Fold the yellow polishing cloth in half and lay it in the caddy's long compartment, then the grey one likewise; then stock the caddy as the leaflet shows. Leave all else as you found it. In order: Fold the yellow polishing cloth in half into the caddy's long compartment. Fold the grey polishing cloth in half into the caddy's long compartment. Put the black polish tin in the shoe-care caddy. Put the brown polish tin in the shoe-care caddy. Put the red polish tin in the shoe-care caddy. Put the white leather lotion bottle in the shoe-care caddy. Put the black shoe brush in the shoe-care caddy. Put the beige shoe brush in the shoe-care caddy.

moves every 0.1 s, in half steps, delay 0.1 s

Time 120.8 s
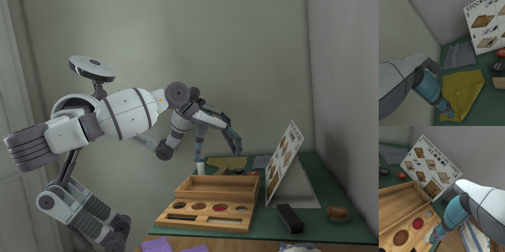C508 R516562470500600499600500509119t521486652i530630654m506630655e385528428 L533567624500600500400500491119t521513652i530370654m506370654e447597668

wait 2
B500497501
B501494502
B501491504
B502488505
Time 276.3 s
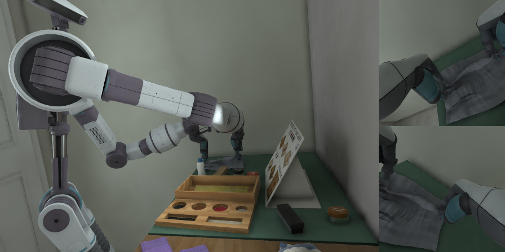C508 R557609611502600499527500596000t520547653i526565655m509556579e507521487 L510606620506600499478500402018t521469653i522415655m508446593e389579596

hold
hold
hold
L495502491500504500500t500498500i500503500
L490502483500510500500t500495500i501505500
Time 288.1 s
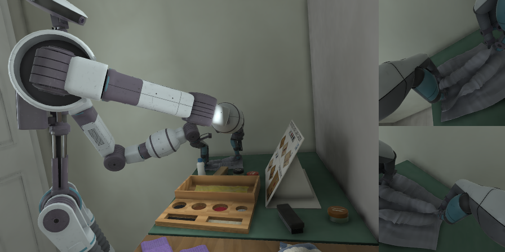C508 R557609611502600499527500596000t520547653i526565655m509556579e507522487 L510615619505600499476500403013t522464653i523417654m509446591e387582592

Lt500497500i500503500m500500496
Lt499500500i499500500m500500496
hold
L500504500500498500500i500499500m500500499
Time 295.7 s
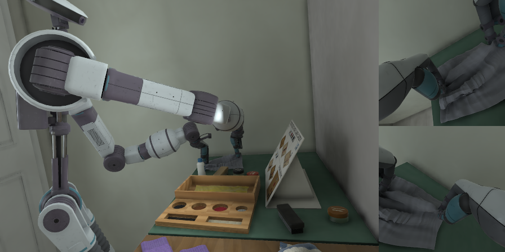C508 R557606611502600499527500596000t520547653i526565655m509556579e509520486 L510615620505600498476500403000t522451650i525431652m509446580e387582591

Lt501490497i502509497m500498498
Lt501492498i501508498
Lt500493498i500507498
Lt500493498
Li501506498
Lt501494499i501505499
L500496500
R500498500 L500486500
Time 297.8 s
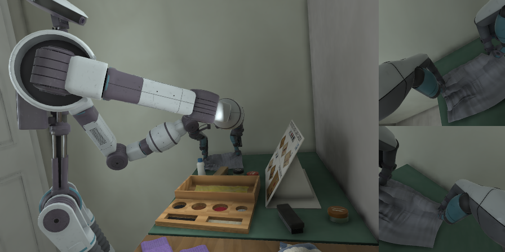C508 R557602612502600499525500597000t520547653i526565655m509556579e510518485 L511601620506600498476500403000t522450652i525431653m509444578e390581593

R500438500500488502500 L500440500
R500442500500488502500 L500442500
R500456500500490500500 L500456500500500502500
R500470500500494500500e507482495 L500470498
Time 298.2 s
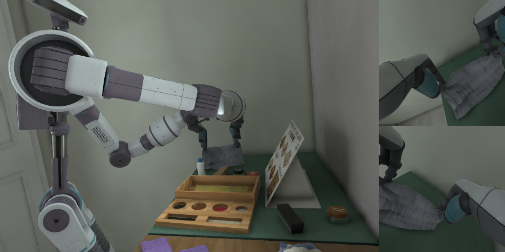C508 R557588611502600500516500599000t519547653i526565655m509556579e513513482 L511588620506600498476500403000t522450652i525431653m509444578e395578596

R498486500e504488498 L500486500
R500494500e502494500 L500494500
hold
hold
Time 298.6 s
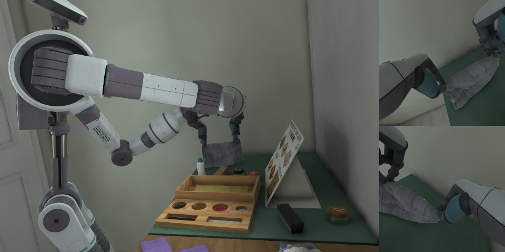C508 R557585611502600500514500599000t519547653i526565655m509556579e514511482 L511585620505600499476500403000t522450652i525431653m509444578e396577596

hold
hold
hold
hold
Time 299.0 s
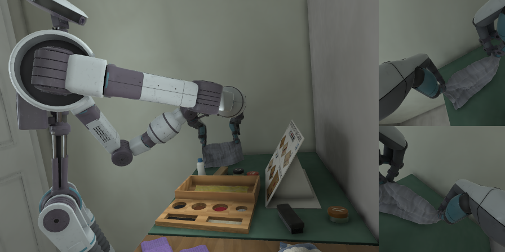C508 R557585611502600500514500599000t519547653i526565655m509556579e514511482 L511585620505600499476500403000t522450652i525431653m509444578e396577596

hold
hold
hold
hold
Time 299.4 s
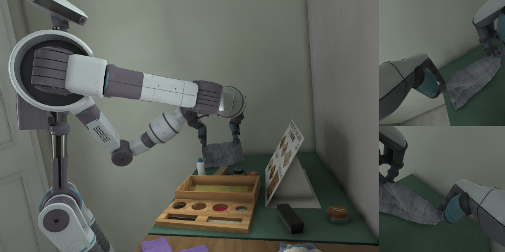C508 R557585611502600500514500599000t519547653i526565655m509556579e514511482 L511585620505600499476500403000t522450652i525431653m509444578e396577596

hold
hold
hold
hold
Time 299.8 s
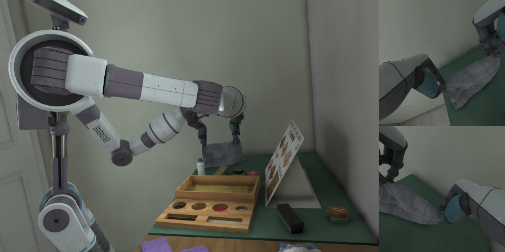C508 R557585611502600500514500599000t519547653i526565655m509556579e514511482 L511585620505600499476500403000t522450652i525431653m509444578e396577596

hold
hold
hold
hold
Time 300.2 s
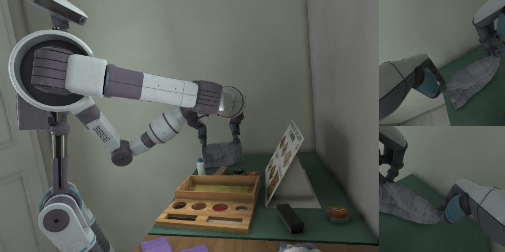C508 R557585611502600500514500599000t519547653i526565655m509556579e514511482 L511585620505600499476500403000t522450652i525431653m509444578e396577596

hold
hold
R499490492 L499490494
R500478482 L500478484500502498500
R500458464500502500500 L500458466500506498500
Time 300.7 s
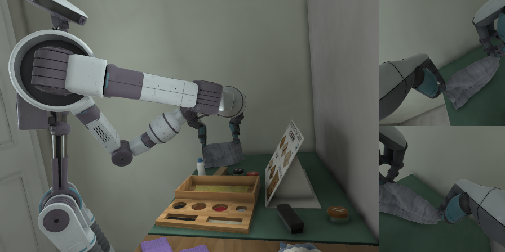C508 R557584610502600499514500599000t519547653i526565655m509556579e515510479 L510584619505600498476500403000t522450652i525431653m509444578e396577596

R497442446 L496442450500508498500e516494500
R498430432500504502500 L497430438500510496500e522492499
R497430424 L496430432500510496500e526494495
R494438416500504504500 L495440426498514496500
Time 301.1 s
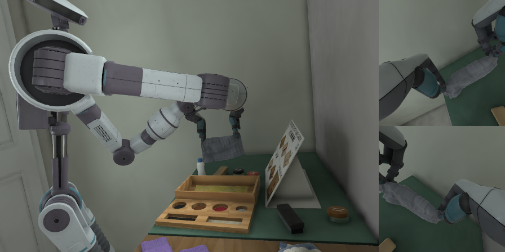C508 R557571598502600500517500599000t519547653i526565655m509556579e521503462 L510571608508600498469501405000t522450652i525431653m509444578e400576595

R493448408500506504500e520472397 L495448422498516496500
R494460402500508504500e515474393 L494460414495518495500e516512470
R494470398500508504500e507482394 L493472410495520495500e512520452
R491488394498508504500e499492393 L491486408495522495500e502524451
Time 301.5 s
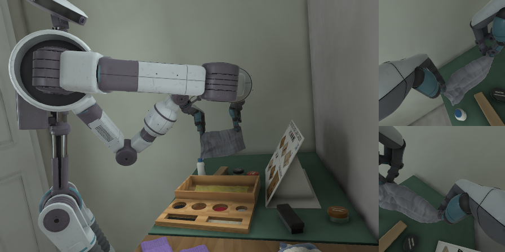C508 R555561582501600501521499598000t520547653i526565655m509556579e524499445 L509561592512599495460501409000t522450652i525431653m509444578e404577592

R489494393498508504500e493494394 L493494408495524493500
R489500395500508504500e489496395 L493500410495524493500
R492506396500508504500 L491506412495522493500
R490520398498508504500 L490518415493520495500
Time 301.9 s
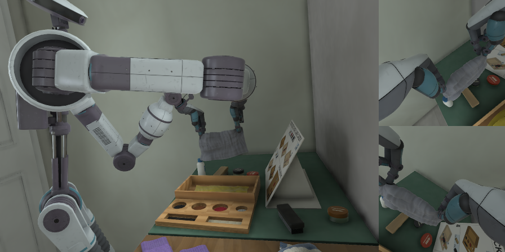C508 R553559556499600501528499596000t520547653i526565655m509556579e522498416 L508559570516598490443501418000t522450652i525431653m509444578e402583581

R489532407498508504500 L488528421493518495500
R487550423 L488544433496514497500
R484566437500504502500e477518444 L485556445498510496500
R484572450 L484564454498508498500
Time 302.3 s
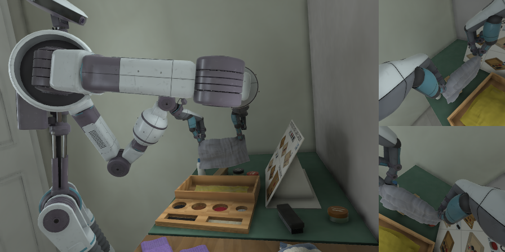C508 R550568537498600501532500595000t520547653i526565655m509556579e517501400 L505567553518597485433500425000t522450652i525431653m509444578e393588575

R485574456 L485566460498506498500e444514487
R485576458 L485568459e446514488
R485572458498502500500 L483566458498502498500
R482564454 L482556454498502498500
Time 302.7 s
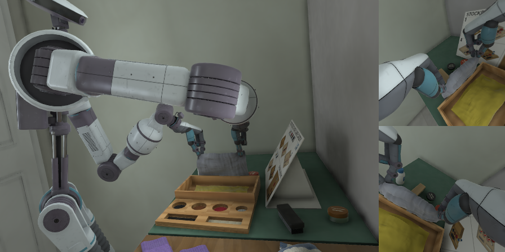C508 R547582529497600501533499594000t520547653i526565655m509556579e513505394 L502579545518597483431500428000t522450652i525431653m509444578e385590572

R482552452 L482546452
R484544448 L480540448
R480540448 L479536446
R482532452 L479530446
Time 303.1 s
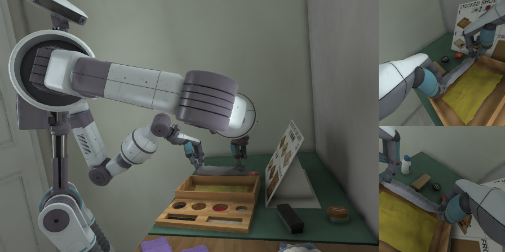C508 R543595516497600501534500594000t520547653i526565655m509556579e507510384 L498591533519597482430500428000t522450652i525431653m509444578e375593565

R482528452 L480524448e483504478
R482524454 L482520450
R485520456 L482516452
R483518456 L480516452
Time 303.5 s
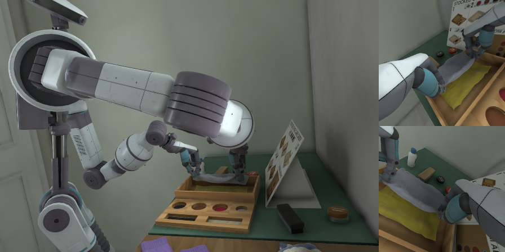C508 R539600507498600501534500594000t520547653i526565655m509556579e503510378 L494596523519597482430500428000t522450652i525431653m509444578e372594561

R485512458e482488466 L482512454500502500500
R488512463e485488474 L485510460
R491510475 L490508471
R496504486 L496504486
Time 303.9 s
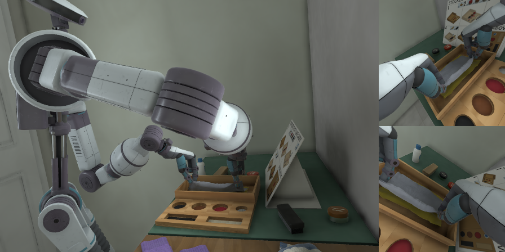C508 R535603498497600501534500594000t520547653i526565655m509556579e498508370 L490599512519597482430501429000t522450652i525431653m509444578e369595554

hold
L500500500
hold
R500498502 L500498502
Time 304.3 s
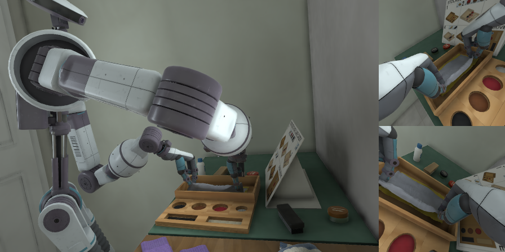C508 R535604497497600501534500594000t520547653i526565655m509556579e498508370 L490599512519597482430500429000t522450652i525431653m509444578e369595554

R503494508 L503492510
R506486517 L506486519
R509478527 L512478533
R512474535 L515474542
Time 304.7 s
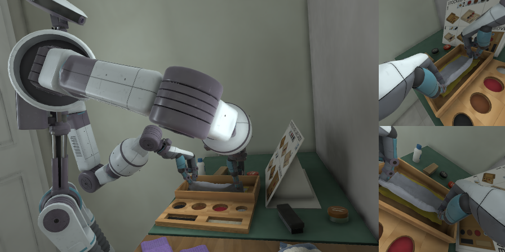C508 R536602499497600501534500594000t520547653i526565655m509556579e500508372 L491597514519597482430500429000t522450652i525431653m509444578e370595556

R515476539 L518476546e521496528
R514478537 L518484546e518494530
R512482535 L518488546e513494527
R512482535 L517490544e509494525
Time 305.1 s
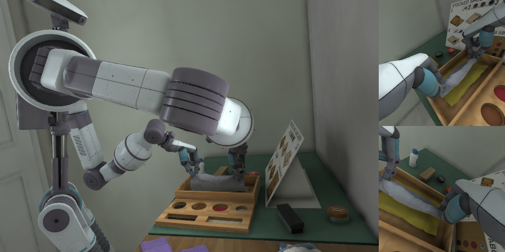C508 R539597507497600501534500594000t520547653i526565655m509556579e504508378 L494592524519597482430500429000t522450652i525431653m509444578e374594562

R509490527 L513498537e507496521
R509490521 L509496527e506496517
R505494511 L506496515
hold
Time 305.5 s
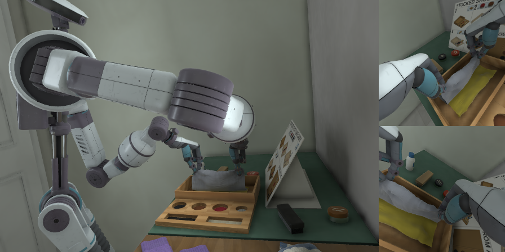C508 R541595512497600501534500594000t520547653i526565655m509556579e506508381 L497591531518597482430500429000t522450652i525431653m509444578e375593565

hold
hold
hold
hold
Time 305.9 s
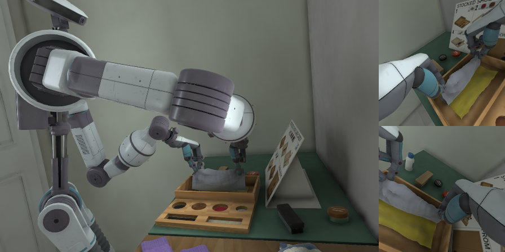C508 R541594513497600501534500594000t520547653i526565655m509556579e506508382 L497591532519597482430500429000t522450652i525431653m509444578e375593565

hold
hold
hold
R497506494 L499510494
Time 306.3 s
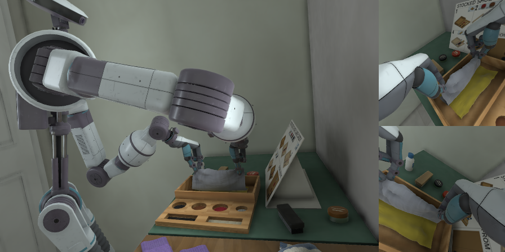C508 R541594513497600501534500594000t520547653i526565655m509556579e506508382 L497591532519597482430500429000t522450652i525431653m509444578e375593565

R494512487 L497518488
R491520477 L492526481
R490522471 L491528473
R488524467 L488530467
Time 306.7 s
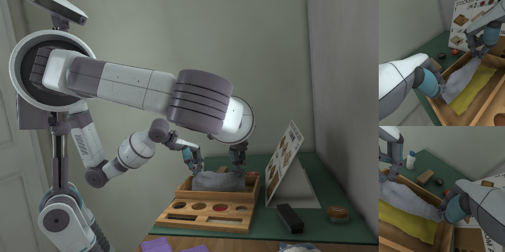C508 R540597510497600501534500594000t520547653i526565655m509556579e505509380 L496595529519597482430500429000t522450652i525431653m509444578e373593564

R488524465 L486528465
R488526467 L488528467
R488526471 L488530469
R491528475e490498485 L489532473e485502490
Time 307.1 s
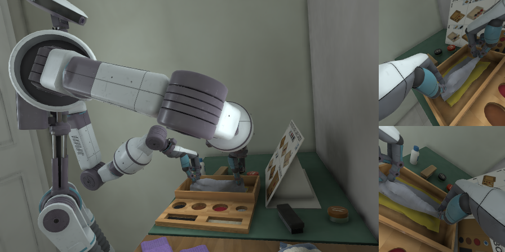C508 R537603502497600501534500594000t520547653i526565655m509556579e500510374 L493602521519597482430500429000t522450652i525431653m509444578e368595559

R491528479 L491532477e485500494
R494524487 L494528483e487500495
R497520492 L495520491e492500497
R500512498 L498512496
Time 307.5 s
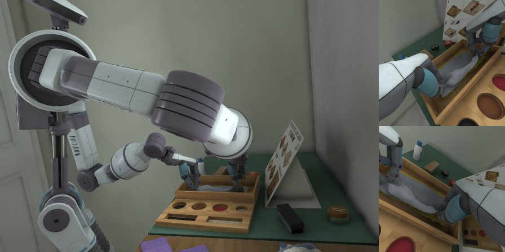C508 R535608498497600501534500594000t520547653i526565655m509556579e499510372 L492608517519597482430500429000t522450652i525431653m509444578e365595558

R500504500 L500504498
hold
hold
R503492506 L500490504
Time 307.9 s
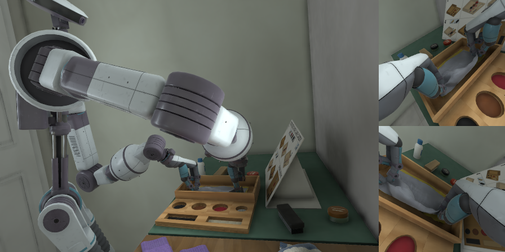C508 R535609498497600501534500594000t520547653i526565655m509556579e499510372 L491609516519597482430500429000t522450652i525431653m509444578e365595557

R503480512 L503474508
R506464519 L506456513
R509456525 L508444519
R512452531 L509440527e534496512
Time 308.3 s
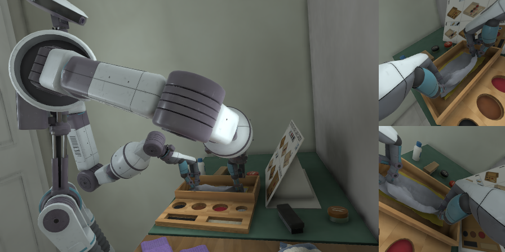C508 R537604501497600501534500594000t520547653i526565655m509556579e501509374 L492602518519597482430500429000t522450652i525431653m509444578e369595558

R512454533 L512442531e536496518
R512454535 L514448537e534494516
R512458537 L515454539e532494516
R517462542 L515464542e527494521
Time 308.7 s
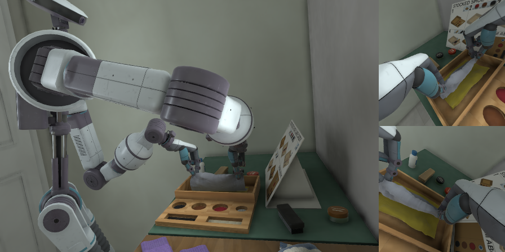C508 R539595507497600501534500594000t520547653i526565655m509556579e503507377 L494591524519597482430500429000t522450652i525431653m509444578e374594560

R515476542 L518476546e521494524
R515484544 L518488548e513494525
R517490540 L517496544e507492525
R512500531 L514502537
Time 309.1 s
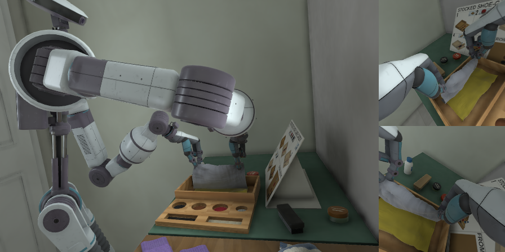C508 R543589517497600501534500594000t520547653i526565655m509556579e509507386 L499586535518597482430500429000t522450652i525431653m509444578e379592567

R509500523 L511502527
R504502514502500500500 L504502516
hold
hold
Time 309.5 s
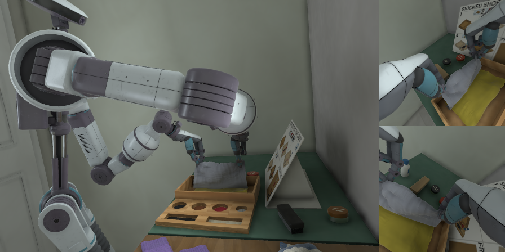C508 R544589522497600501534500594000t520547653i526565655m509556579e510508389 L500586540518597482430500429000t522450652i525431653m509444578e379592569

R500500498
hold
hold
hold
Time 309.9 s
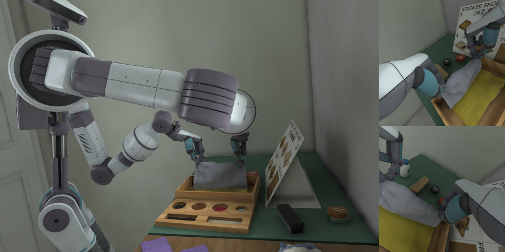C508 R544589522497600501534500594000t520547653i526565655m509556579e510508389 L500586540519597482430500429000t522450652i525431653m509444578e379592569

hold
hold
hold
hold
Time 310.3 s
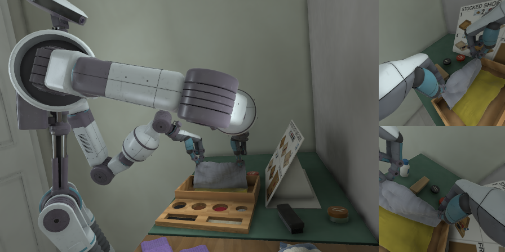C508 R544589522497600501534500594000t520547653i526565655m509556579e510508389 L500586540519597482430500429000t522450652i525431653m509444578e379592569

R500508496 L500510496
R497516490 L497522492
R492522481 L494530485
R491522475 L491530477
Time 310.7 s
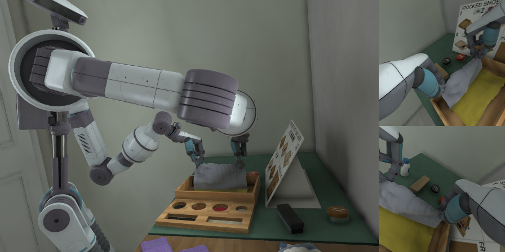C508 R544591520497600501534500594000t520547653i526565655m509556579e509509387 L500589539518597482430500429000t522450652i525431653m509444578e376592568

R488522467 L488526467
R485522461 L485524461
R485522456 L485522460e486504482
R485524456 L485522458e486504482
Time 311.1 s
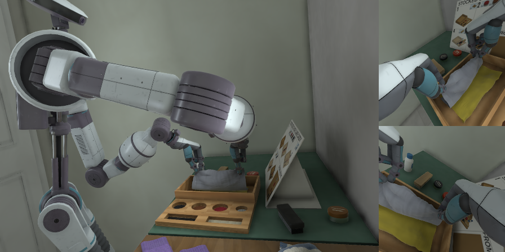C508 R541596513497600501534500594000t520547653i526565655m509556579e505510381 L497595532519597482430500429000t522450652i525431653m509444578e372593563

R485524458 L485524458e485506478
R483526460e484494472 L485526458e483506478
R486526463 L485528460e484504484
R490524469 L486528465e493498505
